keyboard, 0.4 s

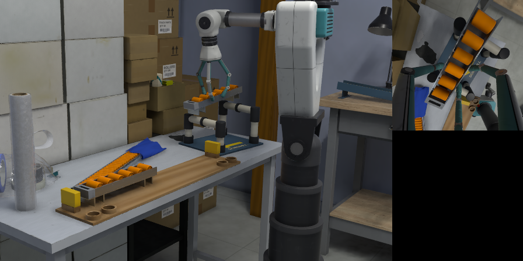R 77 361 2049, 10 99 10, 71 0 -70, 63, tips 0 -45 199, 29 20 198, -27 20 198. Base. Camera 1307, 1 24 97, 100 -2 0

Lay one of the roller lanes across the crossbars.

> d3 f12 w1 i1 j1 x15
